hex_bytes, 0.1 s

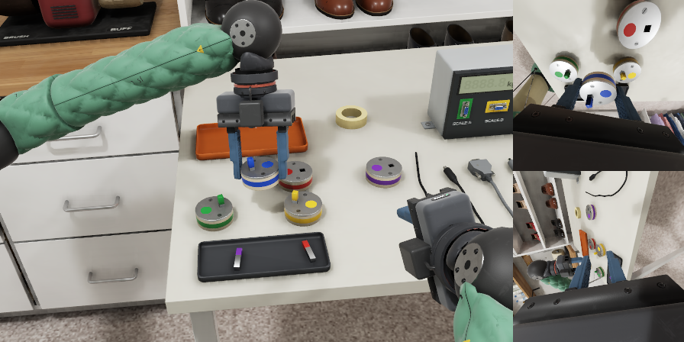R 161 450 486, -13 50 86, 24 86 -46, 30. L -21 502 688, 1 94 -34, 98 -8 -17, 59. Camera 585, -3 59 81, 100 5 0

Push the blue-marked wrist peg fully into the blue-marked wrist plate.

807807803800800800BA08D57927F080F8037AA8CF
